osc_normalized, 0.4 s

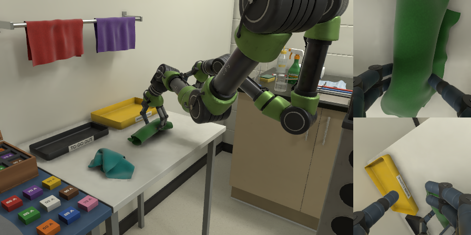R 588 -274 171, 58 0 -82, -77 34 -54, 39, tips 0 -29 146, 12 28 146, -12 28 147. L 639 -100 50, -2 0 -100, 100 8 -2, 46, tips 0 31 145, 12 -32 146, -12 -32 146. Base. Camera -90 819 549, 52 -77 -37, -83 -56 2

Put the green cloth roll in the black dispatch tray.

[0.001, 0.003, 0.000, 0.000, 0.000, 0.000, 0.37, 0.000, 0.000, 0.000, 0.000, 0.000, 0.000, 0.000, 0.000, 0.000, 0.001, 0.003, 0.000, 0.000, 0.000, 0.000, 0.51, 0.000, 0.000, 0.000, 0.000, 0.000, 0.000, 0.000, 0.000, 0.000, 0.049, 0.072, 0.000]
